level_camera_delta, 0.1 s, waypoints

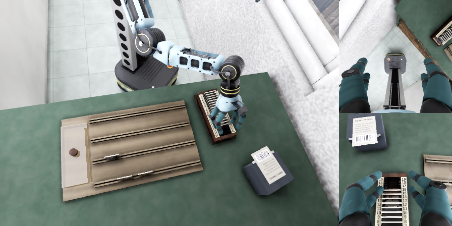R 276 660 240, 17 82 -55, -96 0 -30, 54, tips 19 -35 131, 19 35 131, -19 35 131, -19 -35 131. L 362 424 679, 0 100 0, -54 0 -84, 112, tips 19 66 131, 19 -66 131, -19 -66 131, -19 66 131. Base. Camera 759, 9 92 39, 100 -10 0

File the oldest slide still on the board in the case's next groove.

R436492465500501500501t500500500i500500500m500500500r500500500 L499500500500500500500 B500500500
